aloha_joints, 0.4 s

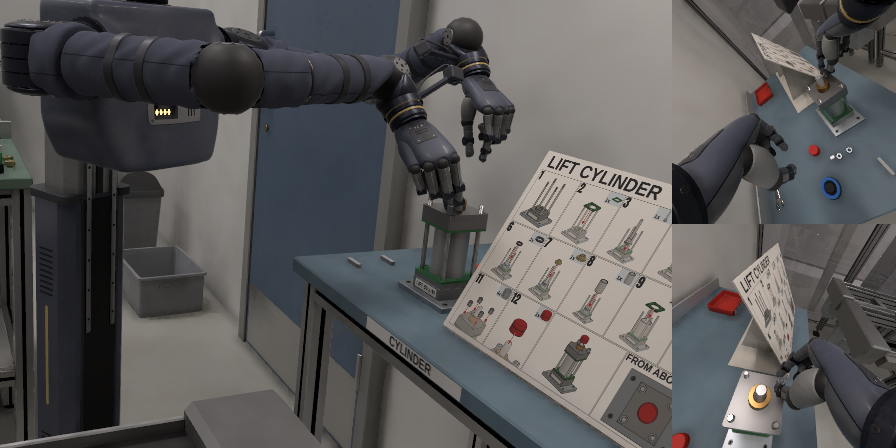R joints 92 -3 -90 78 49 -94 128, 602 112 166, 25 28 -93, 75 -66 0, 0, tips 14 37 123, 19 58 126, 6 44 70, -10 40 62, -21 39 55. L joints 70 68 -51 102 87 -75 1, 544 331 216, 0 0 -100, -87 50 0, 12, tips 15 -28 124, 15 -66 126, 7 -43 74, -10 -40 66, -22 -39 59. Torso joints 679. Base. Camera 1056 -956 427, -51 82 -26, 83 54 9
[1.229, 1.189, -0.881, 1.781, 1.510, -1.311, 0.016, 0.12, 0.015, -0.028, 0.124, 0.015, -0.066, 0.126, 0.007, -0.043, 0.074, -0.010, -0.040, 0.066, -0.022, -0.039, 0.059, 1.597, -0.052, -1.567, 1.365, 0.856, -1.647, 2.237, 0.00, 0.014, 0.037, 0.123, 0.019, 0.058, 0.126, 0.006, 0.044, 0.070, -0.010, 0.040, 0.062, -0.021, 0.039, 0.055, 0.679, 0.000, 0.000, 0.000]

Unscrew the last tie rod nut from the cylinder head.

[1.217, 1.195, -0.883, 1.784, 1.509, -1.298, 0.012, 0.12, 0.014, -0.028, 0.124, 0.015, -0.065, 0.125, 0.007, -0.043, 0.074, -0.010, -0.041, 0.066, -0.021, -0.039, 0.059, 1.609, 0.148, -1.570, 1.435, 1.052, -1.146, 1.384, 0.00, 0.018, 0.052, 0.119, 0.019, 0.039, 0.119, 0.007, 0.044, 0.065, -0.010, 0.041, 0.058, -0.021, 0.040, 0.052, 0.683, 0.000, 0.000, 0.000]
